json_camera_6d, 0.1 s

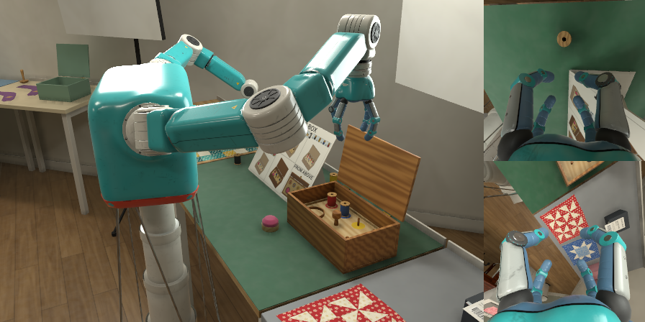R 246 -67 1004, 4 92 40, 65 28 -71, 65, tips 0 -40 123, 39 0 123, 0 39 123, -40 0 123. L 14 -97 1921, -8 91 41, 35 -36 86, 46, tips 0 30 123, 29 0 123, 0 -30 123, -30 0 123. Base. Camera 825, -3 -92 -40
{"right": {"position": [0.246, -0.067, 1.004], "rotation": [0.763, -0.286, 0.580, 0.645, 0.281, -0.710], "gripper": 0.065, "thumb": [0.000, -0.040, 0.123], "index": [0.039, 0.000, 0.123], "middle": [0.000, 0.039, 0.123], "ring": [-0.040, 0.000, 0.123]}, "left": {"position": [0.014, -0.097, 1.921], "rotation": [-0.933, -0.213, 0.292, 0.352, -0.359, 0.864], "gripper": 0.046, "thumb": [0.000, 0.030, 0.123], "index": [0.029, 0.000, 0.123], "middle": [0.000, -0.030, 0.123], "ring": [-0.030, 0.000, 0.123]}, "base": [0.000, 0.000, 0.000]}

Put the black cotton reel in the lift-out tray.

{"right": {"position": [0.246, -0.067, 1.004], "rotation": [0.763, -0.285, 0.580, 0.645, 0.281, -0.710], "gripper": 0.065, "thumb": [0.000, -0.040, 0.123], "index": [0.040, 0.000, 0.123], "middle": [0.000, 0.039, 0.123], "ring": [-0.039, 0.000, 0.123]}, "left": {"position": [0.000, -0.086, 1.967], "rotation": [-0.931, -0.221, 0.291, 0.355, -0.356, 0.864], "gripper": 0.046, "thumb": [0.000, 0.030, 0.123], "index": [0.029, 0.000, 0.123], "middle": [0.000, -0.030, 0.123], "ring": [-0.030, 0.000, 0.123]}, "base": [0.000, 0.000, 0.000]}
